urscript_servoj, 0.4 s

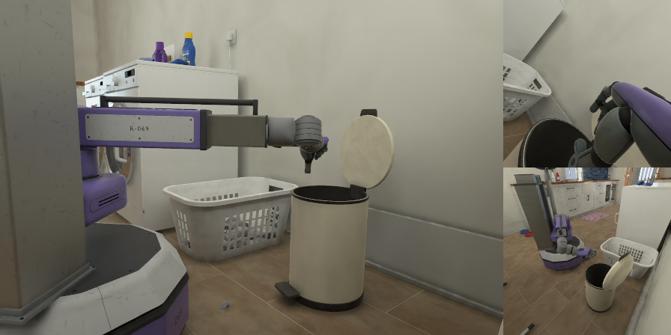R joints 83 89 122 71 -76 -86, 325 -612 450, 57 -8 -82, 81 -11 57, 27, tips 16 15 108, 16 78 106, 6 37 87, -9 31 79, -18 32 71. Torso joints 61. Camera -727 -575 582, 98 13 -14, 14 -99 1
servoj([1.4546, 1.5543, 0.122, 1.2478, -1.3221, -1.5081])
rq_move(181)
set_thumb([0.016, 0.015, 0.108])
set_index([0.016, 0.078, 0.106])
set_middle([0.006, 0.037, 0.087])
set_ring([-0.009, 0.031, 0.079])
set_little([-0.018, 0.032, 0.071])
set_torso([0.061])

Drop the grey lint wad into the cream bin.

servoj([1.4748, 1.4472, 0.083, 1.1088, -1.4860, -1.6634])
rq_move(206)
set_thumb([0.017, 0.019, 0.106])
set_index([0.016, 0.075, 0.105])
set_middle([0.006, 0.036, 0.087])
set_ring([-0.009, 0.031, 0.078])
set_little([-0.017, 0.032, 0.071])
